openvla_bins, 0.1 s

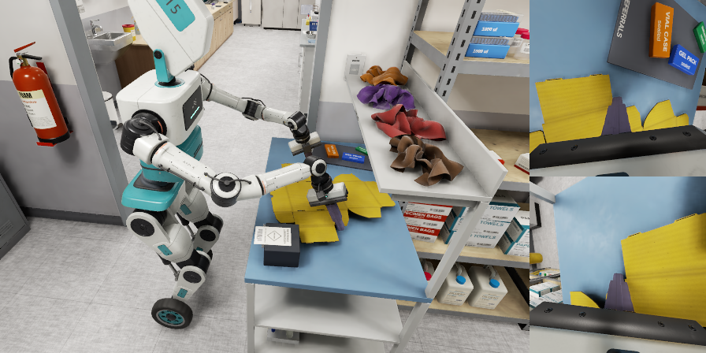R 271 177 1111, 42 81 40, -85 21 47, 0. L 219 -36 1405, 35 73 59, 93 -36 -9, 0. Base. Camera 1621, 2 -81 -58

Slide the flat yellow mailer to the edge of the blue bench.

125 126 131 128 127 128 0 124 126 131 127 126 130 0 128 128 128
